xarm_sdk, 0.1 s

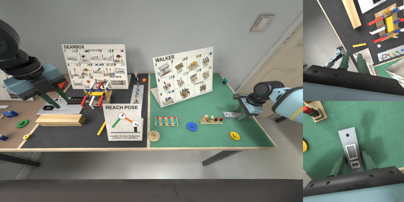R 527 -518 792, 0 0 -100, 100 -9 0, 52. L 431 327 1026, 0 -1 -100, 80 -60 1, 24. Base. Head 0 49. Camera 193 0 1305, 66 0 -76, 0 -100 0
right.set_servo_cartesian([527.3, -517.9, 792.2, 179.8, -0.2, 84.9])
right.set_gripper_position(402)
left.set_servo_cartesian([431.2, 327.3, 1025.5, 179.6, 0.2, 52.9])
left.set_gripper_position(187)
base.move(0.0, 0.0, 0.0)
head.move(-0.1, 49.1)

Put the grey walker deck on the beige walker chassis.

right.set_servo_cartesian([527.4, -517.9, 792.4, 179.8, -0.2, 84.9])
right.set_gripper_position(224)
left.set_servo_cartesian([431.1, 327.3, 1025.6, 179.6, 0.2, 52.9])
